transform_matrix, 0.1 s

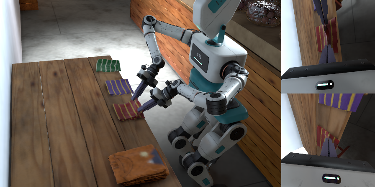R 500 -44 838, 65 34 -68, -72 -1 -69, 2. L 499 74 839, 66 -32 -68, -72 -1 -69, 3. Base. Camera 998 1445 1864, -29 -80 -53, -95 31 6
right matrix: 0.237 -0.721 0.651 0.500 -0.942 -0.007 0.335 -0.044 -0.237 -0.693 -0.681 0.838; gripper: 0.002
left matrix: -0.212 -0.723 0.658 0.499 -0.948 -0.012 -0.319 0.074 0.238 -0.691 -0.683 0.839; gripper: 0.003
base: 0.000 0.000 0.000

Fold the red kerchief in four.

right matrix: 0.242 -0.706 0.666 0.494 -0.943 -0.008 0.334 -0.044 -0.231 -0.708 -0.667 0.832; gripper: 0.001
left matrix: -0.217 -0.708 0.672 0.494 -0.947 -0.013 -0.320 0.075 0.235 -0.706 -0.668 0.833; gripper: 0.001
